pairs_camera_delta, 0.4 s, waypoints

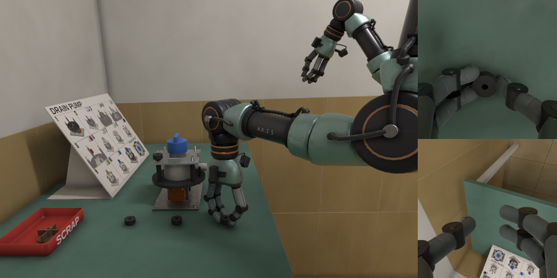R 352 -227 1007, -34 73 59, 5 65 -76, 24, tips 0 -21 145, 12 20 146, -12 20 146. L 40 179 640, 4 97 24, 68 15 -72, 16, tips 0 16 145, 12 -16 147, -12 -17 146. Base. Camera 349, -3 -97 -24

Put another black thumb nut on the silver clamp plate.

R: position x=+0 y=+0 z=+0 thumb thumb_x=+0 thumb_y=-1 thumb_z=+0 index index_x=+0 index_y=+0 index_z=+0 middle middle_x=+0 middle_y=+0 middle_z=+0 | L: position x=-1 y=-23 z=-5 grip=-15 thumb thumb_x=+0 thumb_y=-15 thumb_z=-6 index index_x=+0 index_y=+12 index_z=-5 middle middle_x=+0 middle_y=+12 middle_z=-4 | base forward=+0 left=+0 turn_left=+0.0
